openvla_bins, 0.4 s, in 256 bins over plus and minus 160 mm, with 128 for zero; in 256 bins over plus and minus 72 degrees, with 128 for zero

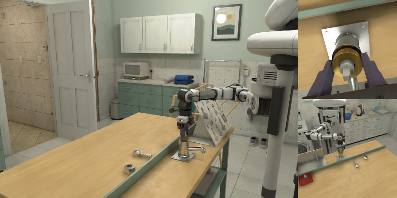R 190 202 1289, 0 98 21, 44 -19 88, 47. Base. Camera 1407, 0 -98 -21

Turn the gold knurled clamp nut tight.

128 128 128 128 131 129 85 128 128 128
